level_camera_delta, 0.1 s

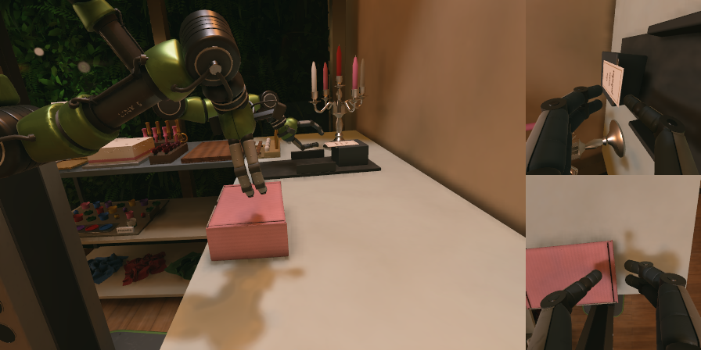R -27 170 485, 18 98 -1, -2 0 -100, 32, tips 0 -25 146, 12 24 146, -12 24 146. L 189 216 1068, 93 37 -1, -37 93 0, 29, tips 0 23 145, 12 -23 146, -12 -23 147. Base. Camera 331, -3 31 95, 100 8 0

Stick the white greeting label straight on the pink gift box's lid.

R500500500500500500501t500500500i500500500m500500500 L511520501500499491494t500497500i500503500m500503500 B500500500
